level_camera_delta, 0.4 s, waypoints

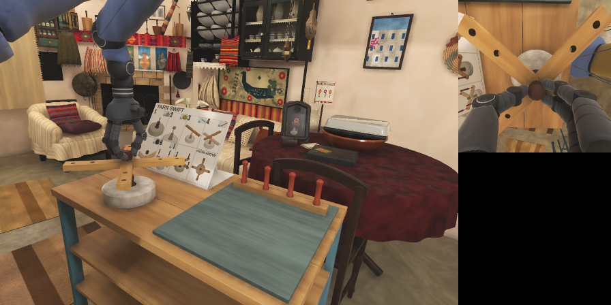R -318 285 837, 0 100 0, -58 1 -82, 22, tips 0 -22 176, 15 23 177, -15 23 177. Base. Camera 446, 1 31 95, 100 -5 0

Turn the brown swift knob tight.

R500499497500592500485t500526488i500480492m500481493 B500500500
